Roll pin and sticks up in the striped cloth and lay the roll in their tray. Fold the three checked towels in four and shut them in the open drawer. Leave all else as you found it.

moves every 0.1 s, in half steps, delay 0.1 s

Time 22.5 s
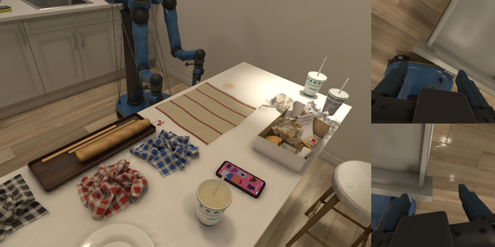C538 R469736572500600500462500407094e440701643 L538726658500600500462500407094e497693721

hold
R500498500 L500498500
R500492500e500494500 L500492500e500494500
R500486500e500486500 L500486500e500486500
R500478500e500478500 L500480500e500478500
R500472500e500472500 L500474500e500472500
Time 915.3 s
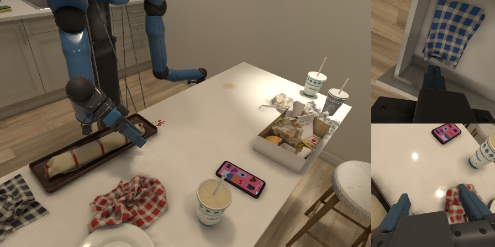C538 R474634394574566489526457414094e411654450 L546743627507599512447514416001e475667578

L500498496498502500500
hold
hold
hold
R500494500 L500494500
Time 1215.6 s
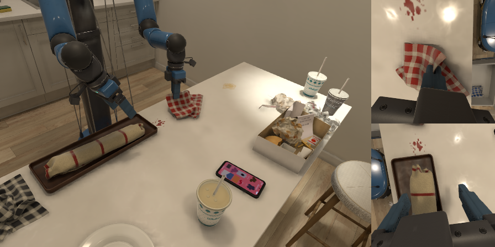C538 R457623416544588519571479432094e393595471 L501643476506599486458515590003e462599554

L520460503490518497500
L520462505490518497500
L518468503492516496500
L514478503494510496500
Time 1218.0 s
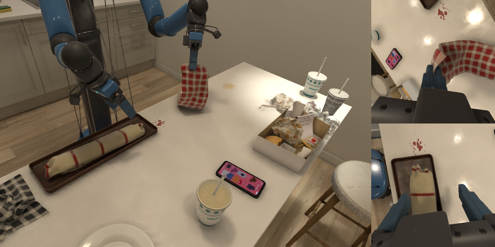C538 R457624416544588519571479432094e393595471 L514606471499589454502546589003e473594552

hold
hold
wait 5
L497506490502500500500
L497514480504500500500
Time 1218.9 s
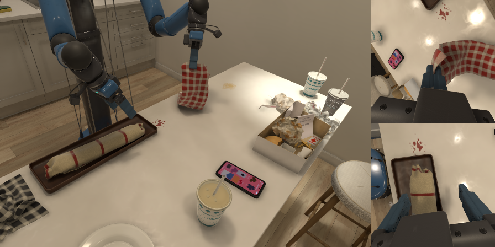C538 R457624416544588519571479432094e393595471 L515606470499589454502546589003e473594552

L496522470506500500500
L496532464506498500500
L498536468506498500500
L497538476508498498500
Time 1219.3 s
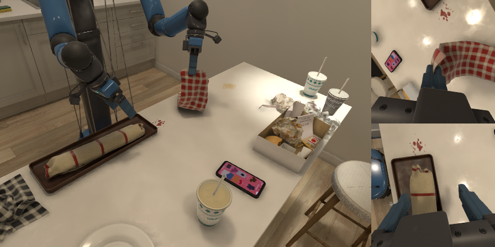C538 R457624416544588519571479432094e393595471 L514612463499591458501542591003e473591548

L499542486508498498500
L500546492506500500500
L500546496504500500500
L500544502504500500500
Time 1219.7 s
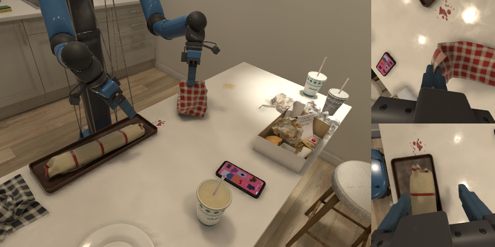C538 R457624416544588519571479432094e393595471 L514622460500593463501537593003e472590546

L499532514
L499518526498500500500
L500510544496500500500
L499508556494500500500
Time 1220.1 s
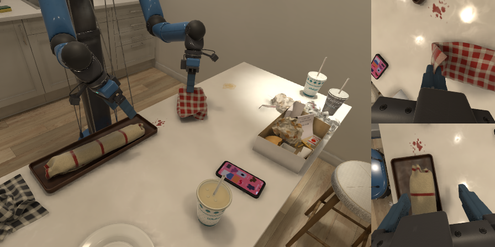C538 R457624415544588519571480432094e393595471 L514628464500593464501536593003e471595551

L501510554494500500500
L501514548494500500500
L500518544494500500500
L500522540492500500500
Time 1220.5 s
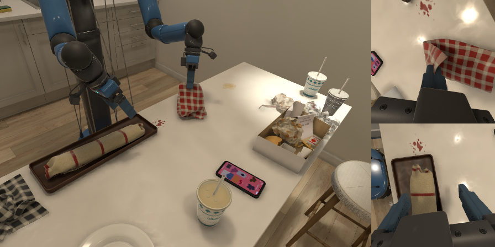C538 R457623416544588519571479432094e393595471 L514630474500592460500540592003e468600559

L500524538492500500500
L500526540492502498500
L500526538490500499500
L500530538490500501500
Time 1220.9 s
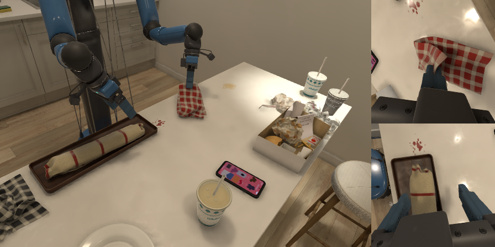C538 R457624416544588519571479432094e393595471 L514637484500589453501547589003e463606571

L502532536490500501500
L502534532490500501500
L500534528490500501500
L499532526490500499500
